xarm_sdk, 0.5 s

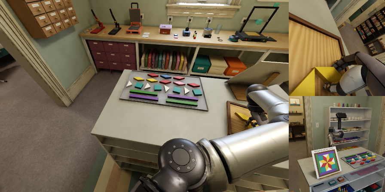R -149 -617 27, -1 0 -100, -86 51 1, 32, tips 12 17 105, 20 61 106, 5 61 106, -8 36 46. Base. Head -50 47. Camera 99 -64 554, 44 -52 -73, -77 -64 0
arm.set_servo_cartesian([-149.2, -617.3, 26.8, 179.7, -0.1, -120.5])
arm.set_gripper_position(334)
arm.move_thumb(12.5, 16.8, 104.8)
arm.move_index(20.3, 61.0, 105.7)
arm.move_middle(5.1, 61.2, 105.5)
arm.move_ring(-8.2, 36.1, 46.4)
base.move(0.0, 0.0, 0.0)
head.move(-50.1, 47.0)

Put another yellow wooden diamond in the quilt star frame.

arm.set_servo_cartesian([-148.9, -616.9, 29.4, 179.7, -0.1, -120.5])
arm.set_gripper_position(418)
arm.move_thumb(13.1, 11.4, 104.7)
arm.move_index(19.4, 66.5, 105.7)
arm.move_middle(5.1, 66.7, 105.5)
arm.move_ring(-8.2, 35.1, 49.4)
base.move(0.1, 0.0, 0.0)
